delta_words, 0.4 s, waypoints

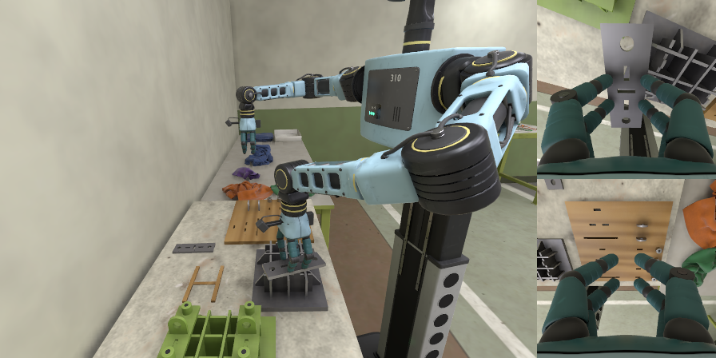R -90 271 1102, 0 100 0, 1 0 100, 18, tips 18 -17 131, 19 17 131, -19 17 131, -19 -17 131. L 50 421 555, 0 100 0, -30 0 95, 32, tips 19 24 130, 19 -24 131, -19 -24 131, -19 24 131. Base. Camera 583, -1 35 94, 100 3 0

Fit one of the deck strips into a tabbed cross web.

R right 0t500500500i500501500m500500500r500500500 L left 10 down 32 away 63 cw 17 close 15t500477491i500536482m500536482r500465482 B500500500
